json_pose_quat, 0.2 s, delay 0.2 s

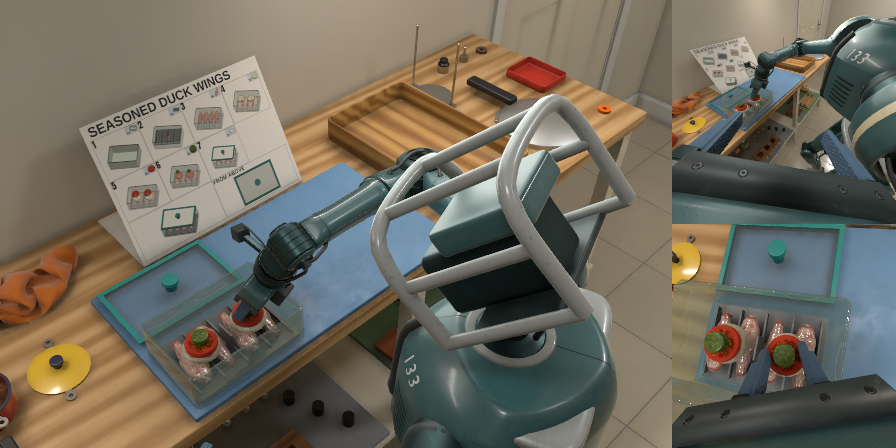R 491 -165 945, 47 -1 -88, -4 -100 0, 39. L 236 238 1191, 19 -90 -39, -97 -10 -24, 110. Base. Camera -9 576 1921, 30 -68 -66, -91 -41 0
{"right": {"position": [0.491, -0.165, 0.945], "rotation": [0.003, 0.970, -0.018, 0.241], "gripper": 0.039}, "left": {"position": [0.236, 0.238, 1.191], "rotation": [0.291, 0.571, -0.606, 0.471], "gripper": 0.110}, "base": [0.000, 0.000, 0.000]}

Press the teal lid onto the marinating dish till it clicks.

{"right": {"position": [0.517, -0.169, 0.974], "rotation": [0.003, 0.970, -0.016, 0.241]}}
